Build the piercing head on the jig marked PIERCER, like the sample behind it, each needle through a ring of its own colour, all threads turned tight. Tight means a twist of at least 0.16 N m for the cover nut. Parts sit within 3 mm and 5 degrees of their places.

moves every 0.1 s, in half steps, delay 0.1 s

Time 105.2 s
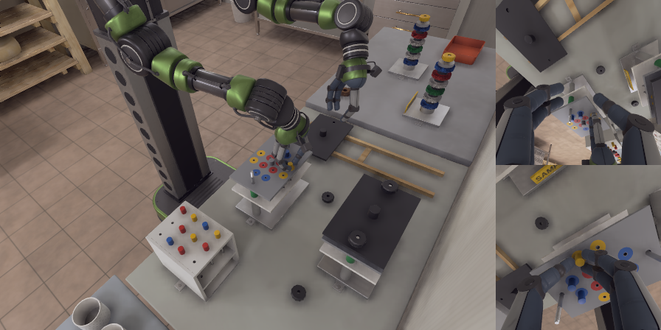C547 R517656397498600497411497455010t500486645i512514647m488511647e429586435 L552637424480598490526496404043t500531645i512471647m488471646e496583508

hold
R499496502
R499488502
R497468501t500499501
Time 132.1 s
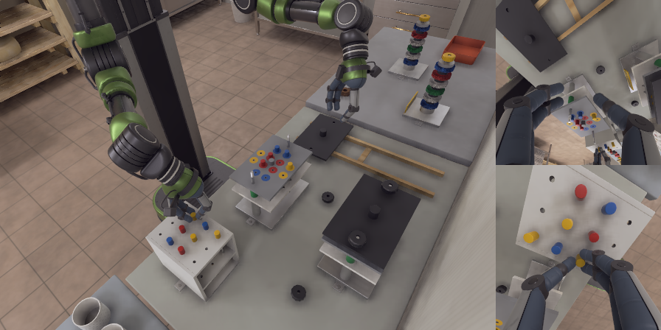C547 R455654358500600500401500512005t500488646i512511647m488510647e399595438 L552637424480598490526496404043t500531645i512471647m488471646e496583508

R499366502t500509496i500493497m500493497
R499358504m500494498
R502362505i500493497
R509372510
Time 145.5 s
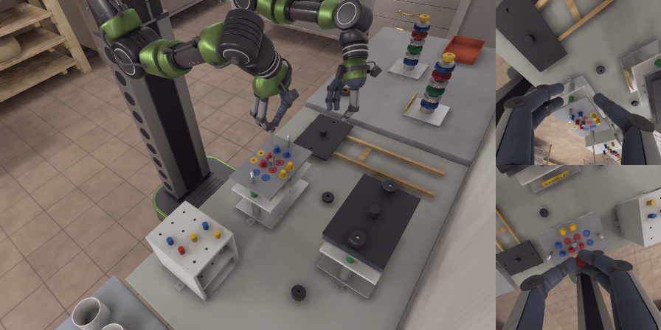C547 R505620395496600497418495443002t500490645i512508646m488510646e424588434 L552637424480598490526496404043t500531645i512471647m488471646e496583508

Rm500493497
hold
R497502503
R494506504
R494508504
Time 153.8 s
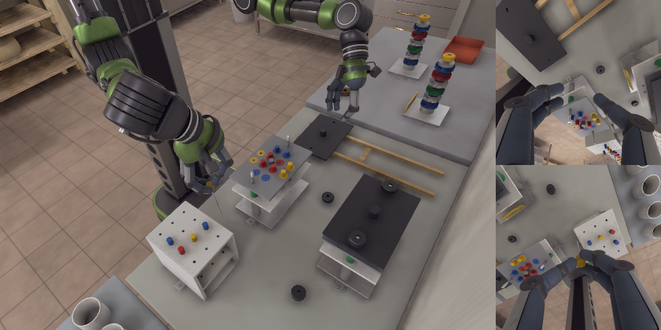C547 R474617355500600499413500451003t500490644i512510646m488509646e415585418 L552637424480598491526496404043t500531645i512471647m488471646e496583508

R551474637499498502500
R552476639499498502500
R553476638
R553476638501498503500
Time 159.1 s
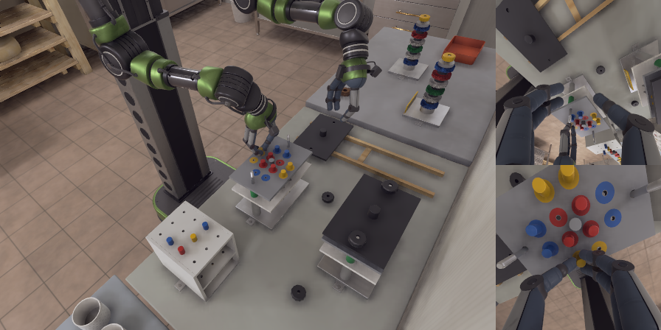C547 R497656413496600497415495448003t500490644i512510646m488509646e409595447 L552637424480598490526496404043t500531645i512471647m488471646e496583508

Rt500503499i500496499m500498500
R497500501t500499500i500499500m500499500
Rt500498500i500502500m500501500
Rt500497500i500503500m500503500
hold
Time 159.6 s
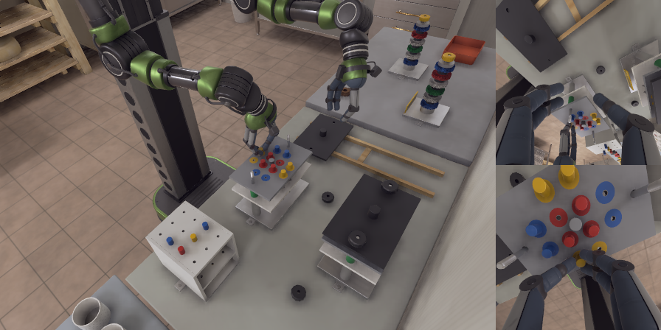C547 R497657413496600497415495448006t500488645i512511646m488510646e408595447 L552637424480598490526496404043t500531645i512471647m488471646e496583508

Rt500499500m500502500
R497496501
R497494501t500499500i500501500m500501500
R497480501m500502500
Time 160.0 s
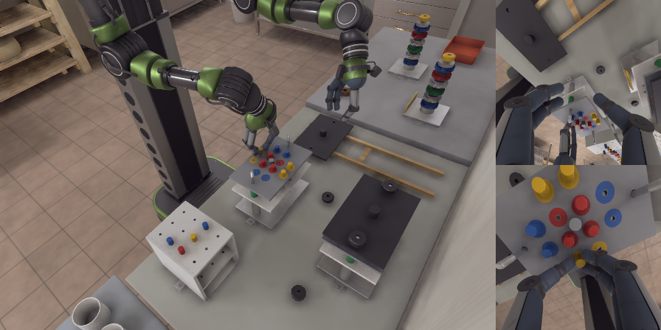C547 R497657413496600497415495448009t500487645i512513646m488512646e408595447 L552637424480598490526496404043t500531645i512471647m488471646e496583508

R498458499t500498500
R490444488t500497500i500502500m500503500
R477442466500504500500i500502500
R459454438501506498500
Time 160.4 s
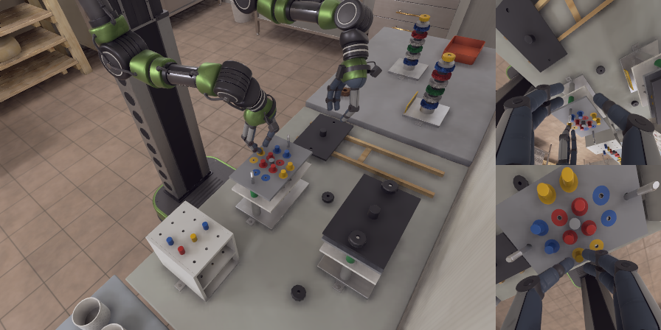C547 R497651412496600496415495448013t500484645i512514646m488515646e408595447 L552637424480598490526496404043t500531645i512471647m488471646e496583508

R444468410501510498500
R432478391501510498500
R426482380501512498500t500500501
R425484377501512498500
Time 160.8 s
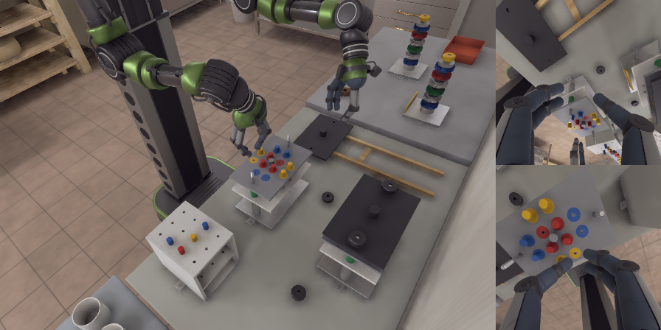C547 R488646398497600497412496452016t500483645i512516647m488516646e406595444 L552637424480598490526496404043t500531645i512471647m488471646e496583508

R423484377501512498500
R423486377500510500500
R423484377501510498500
R423486377500512500500
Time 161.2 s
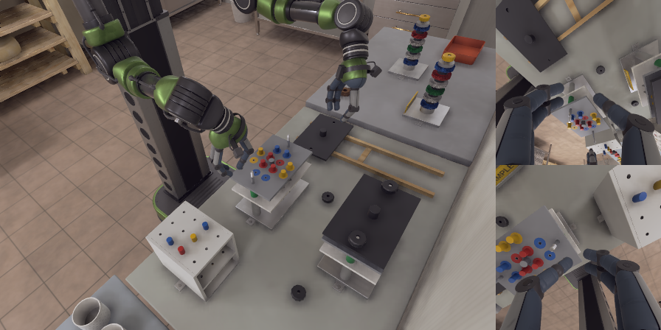C547 R478644381498600498410498457016t500483646i512516647m488516646e406595440 L552637424480598490526496404043t500531645i512471647m488471646e496583508

R423484377501512498500
R422486378501512498500
R422484378501512498500
R424488379500512500500
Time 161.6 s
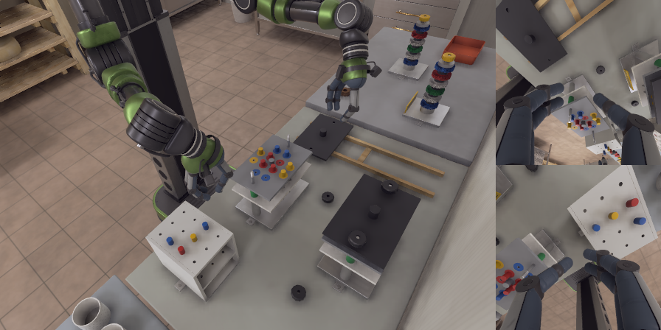C547 R465641360499600499407499464016t500483646i512516647m488516646e406591428 L552637424480598490526496404043t500531645i512471647m488471646e496583508

R425492382500512500500
R433514393500510500500
R446546417
R465572446500504500500
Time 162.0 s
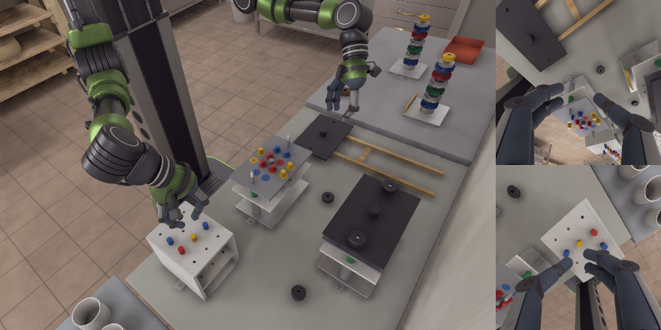C547 R453642341500600500405500469016t500483646i512516647m488516646e405586416 L552637424480598490526496404043t500531645i512471647m488471646e496583508

R480586473
R491580490498502499500
R496562499
R499540502
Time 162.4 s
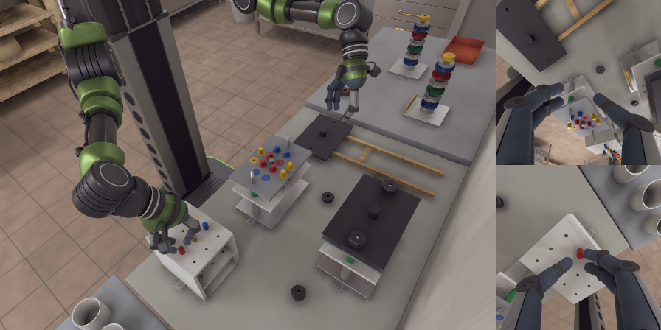C547 R450653336500600501404500471016t500483646i512516647m488516646e406584412 L552637424481598490526496404043t500531645i512471647m488471646e496583508

R499520504
hold
hold
hold
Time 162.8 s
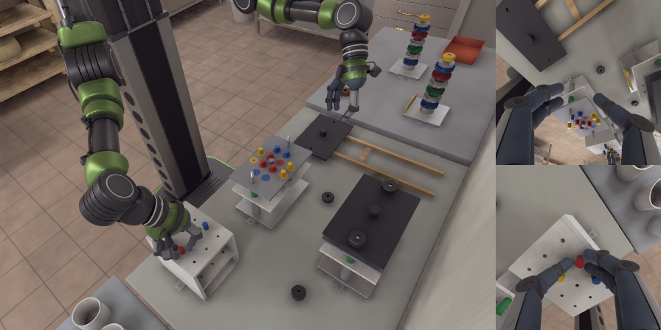C547 R450658336500600500404500471016t500483646i512516647m488516646e406584411 L552637424481598490526496404043t500531645i512471647m488471646e496583508

hold
hold
hold
R500498504
R502498505
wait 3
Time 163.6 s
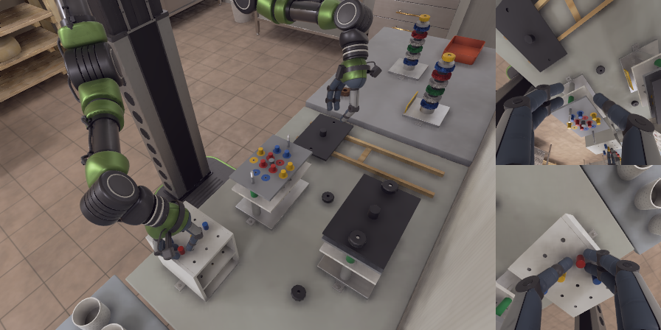C547 R450658336500600500404500471016t500483646i512516647m488516646e406584411 L552637424481598490526496404043t500531645i512471647m488471646e496583508

hold
R499494502t500506500i500495500m500496500
R499492502
Rt500506500i500495500m500496500
R499490502t500506500i500495500m500496500
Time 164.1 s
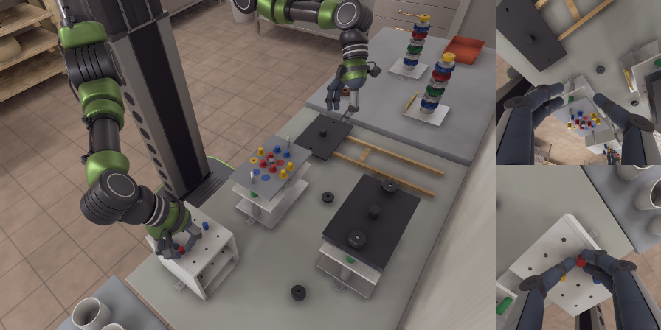C547 R450658336500600500404500471008t500488646i512512647m488513646e406584412 L552637424480598490526496404043t500531645i512471647m488471646e496583508

R499472502t500501500i500495500m500496500
R499444502t500502499i500499500m500499500
R499408504t500505497i500497498m500497498
R499378504t500509496i500496498m500495498
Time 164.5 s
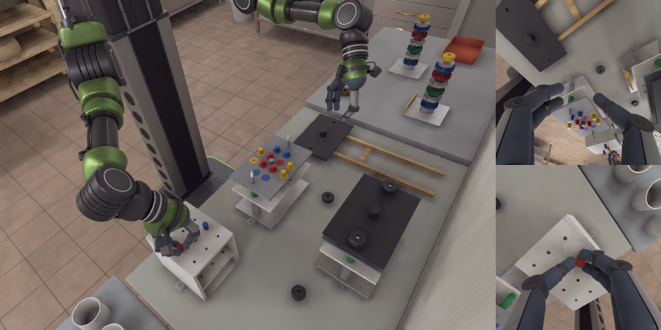C547 R450651336500600500404500471005t500489646i512510647m488512647e405585413 L552637424480598490526496404043t500531645i512471647m488471646e496583508

R499360504t500510495i500494497m500494497
R499350504t500509496
R499348504t500508497m500493498
R500348504m500493497
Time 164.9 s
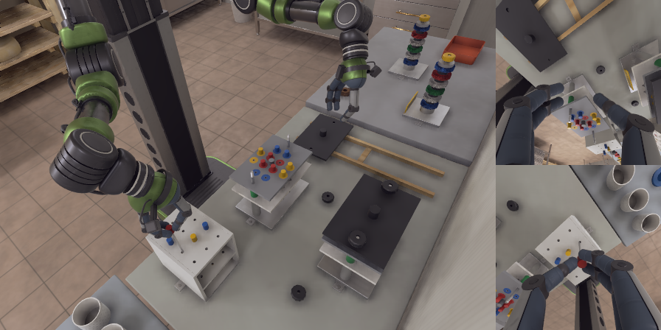C547 R450632336500600499404500471002t500491645i512509646m488512646e405585413 L552637424480598490526496404043t500531645i512471647m488471646e496583508

R508352514
R520358527502502501500
R542382552501504503500
R565410576501506503500
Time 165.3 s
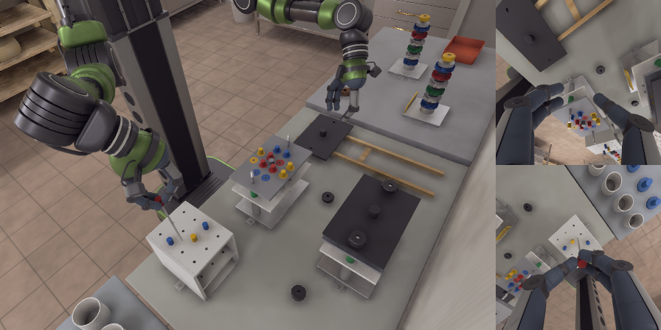C547 R452610338500600500404500471002t500492645i512509646m488512646e407583410 L552637424480598491526496404043t500531645i512471647m488471646e496583508

R585448598501506503500
R594476608499508502500
R599494612499508502500
R600504615499508502500
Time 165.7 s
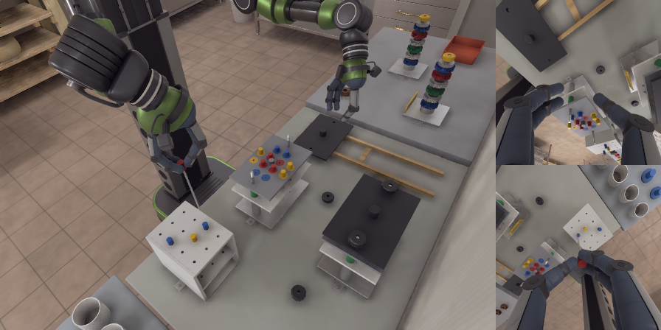C547 R467601354498600499403498476002t500492645i512509646m488512646e413585417 L552637424480598490526496404043t500531645i512471647m488471646e496583508

R600508615500508500500
R598510614500508500500
R599508612500508500500
R598508614501508503500
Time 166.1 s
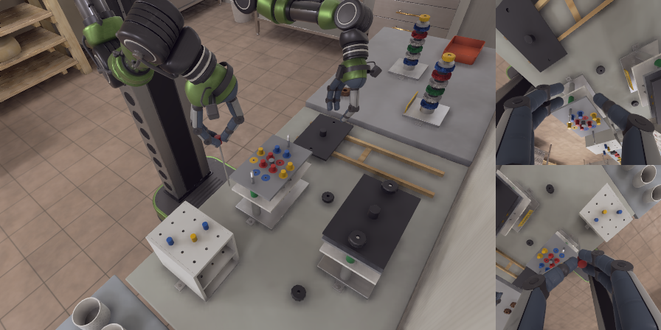C547 R482603371497600499402497480002t500492645i512509646m488512646e417588426 L552637424480598490526496404043t500531645i512471647m488471646e496583508

R600506613499508502500
R600508615499508502500
R600512613500508500500
R595518611500508500500
